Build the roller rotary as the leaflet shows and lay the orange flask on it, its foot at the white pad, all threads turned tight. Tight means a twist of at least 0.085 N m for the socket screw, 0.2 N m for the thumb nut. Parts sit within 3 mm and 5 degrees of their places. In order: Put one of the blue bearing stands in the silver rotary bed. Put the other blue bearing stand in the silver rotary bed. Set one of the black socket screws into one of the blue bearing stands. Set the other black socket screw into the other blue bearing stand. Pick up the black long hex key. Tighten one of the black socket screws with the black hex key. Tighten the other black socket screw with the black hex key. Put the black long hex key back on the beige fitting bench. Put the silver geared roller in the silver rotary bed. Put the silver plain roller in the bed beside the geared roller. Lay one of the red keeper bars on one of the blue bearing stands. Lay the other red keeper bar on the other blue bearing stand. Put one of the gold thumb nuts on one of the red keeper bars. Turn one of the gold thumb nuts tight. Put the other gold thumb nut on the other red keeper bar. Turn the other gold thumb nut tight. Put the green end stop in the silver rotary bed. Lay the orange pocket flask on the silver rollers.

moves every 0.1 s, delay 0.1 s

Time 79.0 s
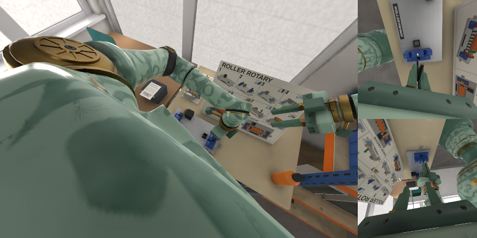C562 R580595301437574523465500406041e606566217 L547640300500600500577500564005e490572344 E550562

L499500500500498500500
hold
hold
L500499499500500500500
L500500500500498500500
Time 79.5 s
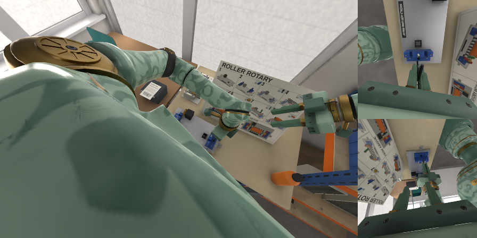C562 R580595301437574523465500406041e606566217 L547640300500600500574500568005e490573343 E550562

L500501500500497500500
L500502500500496500500
L500501500500496500500
L500501501500496500500
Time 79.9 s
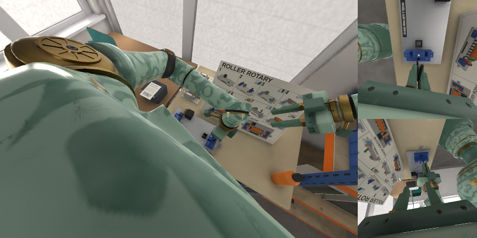C562 R580595301437574523465500406041e606566217 L547641300500600500570500571005e489574343 E550562

L500501501500496500500
L500501500500496499500
L499501500500496499500
L499502500500496500500
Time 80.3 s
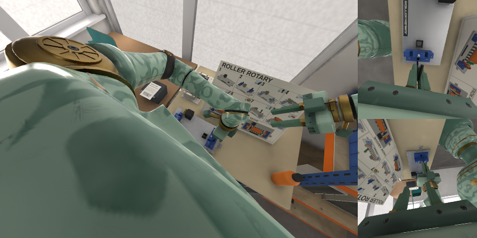C562 R580595301437574523465500406041e606566217 L547642301501600500565500576005e488575343 E550562

L500502500500495500500
L500501500500496500500
L500501501500496500500
L500501501500496500500
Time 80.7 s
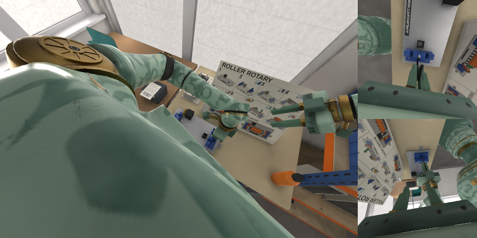C562 R580595301437574523465500406041e606566217 L547642301501600500561500579005e488576342 E550562

L500501500500496500500
L499502500500496500500
L499503500500496500500
L500504500
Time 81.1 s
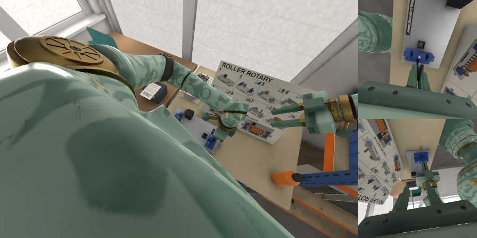C562 R580595301437574523465500406041e606566217 L547644301500600500555500584005e487577342 E550562

L500505500
L500505500
L500505499
L499505499
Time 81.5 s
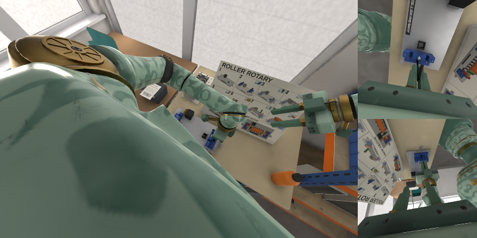C562 R580595301437574523465500406041e606566217 L547646301500600500555500584005e487578341 E550562

L499506500
L500506500
L500500500
hold
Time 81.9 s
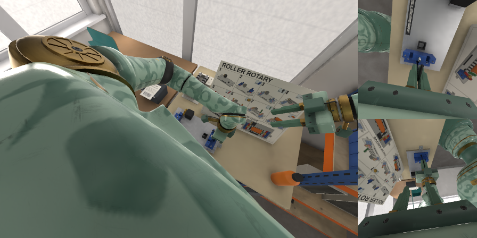C562 R580595301437574523465500406041e606566217 L547647301500600500555500584005e487579341 E550562

L500500500
hold
hold
hold
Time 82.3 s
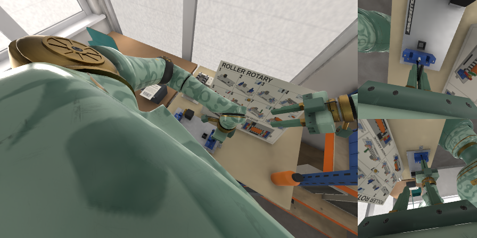C562 R580595301437574523465500406041e606566217 L547647301501600500555500584005e487579341 E550562

L500500500
L500501501499500500500
L499501501
L497501500
hold
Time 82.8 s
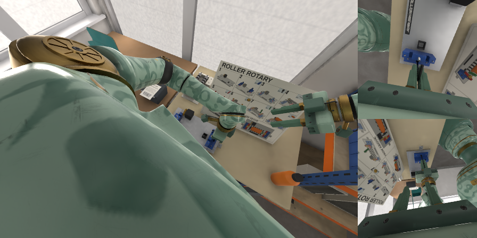C562 R580595301437574523465500406041e606566217 L547647301501600499555500584005e486579341 E550562

L497501499
L498501498
L499501497
hold
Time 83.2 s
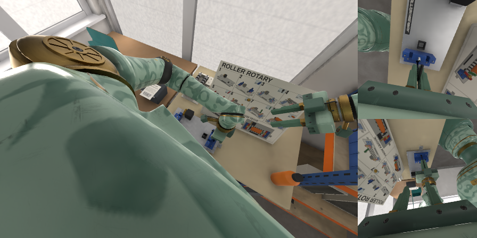C562 R580595301437574523465500406041e606566217 L547647301502600500555500584005e487579340 E550562

L500501498
L501501499
L500501500
L499501501
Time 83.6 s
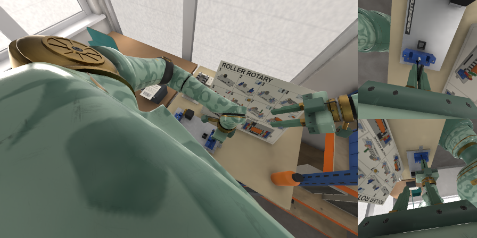C562 R580595301437574523465500406041e606566217 L548647301501600500555500584005e487579340 E550562

hold
L498501501
L498501500
L498501499
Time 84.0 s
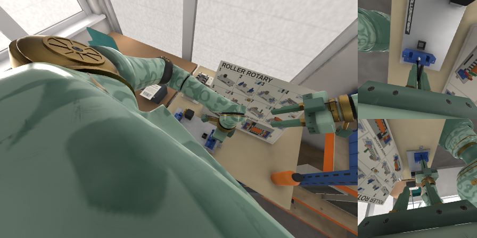C562 R580595301437574523465500406041e606566217 L547647301501600499555500584005e486579341 E550562

L499501499
hold
hold
L499501499500524500500
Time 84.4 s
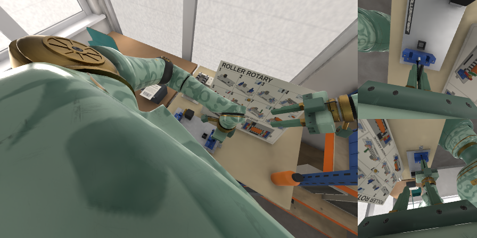C562 R580595301437574523465500406041e606566217 L548647301501600499555500584005e486579341 E550562

L499501499500549500500
L499501499500557500500
L500500498500558500500
L500499498500558500500
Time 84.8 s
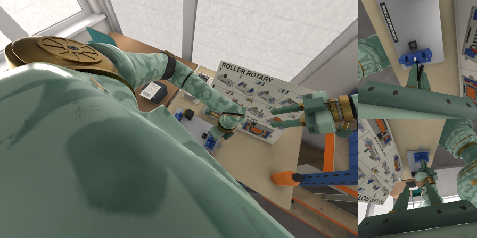C562 R580595301437574523465499406041e606566217 L547648301501600499592500540005e489574343 E550562

L500499498499554499500
L500499498499533499500
L500499498499511500500
L500498498499502500500
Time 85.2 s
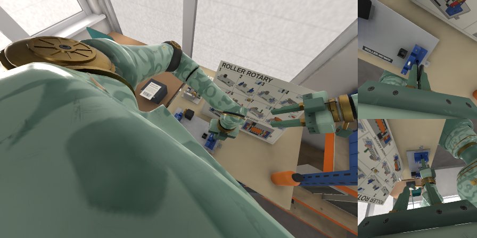C562 R580595301437574523465499406041e606566217 L547648301500600499595500469005e494568344 E550562

hold
L500499499499503500500
L500499499499524500500e506490502
L501499499499546499500
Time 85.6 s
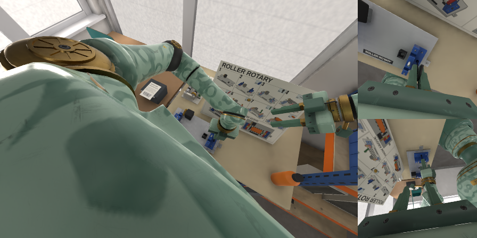C562 R580595301437574523465499406041e606566217 L547648301499600499594500465005e494568344 E550562

L501498499500556499500
L501498499500558499500
L501498499499558498500
L502498498499558498500
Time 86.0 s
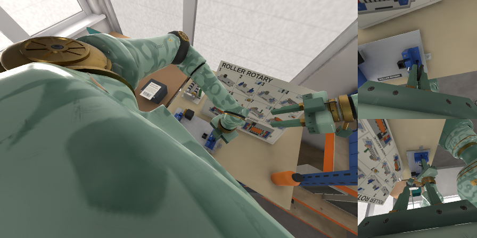C562 R580595301437574523465499406041e606566217 L547648302498600500542501409005e500560345 E550562

L502499498499558498500e515480498
L502499497499555498500
L502498497499534499500
L502498498499512499500
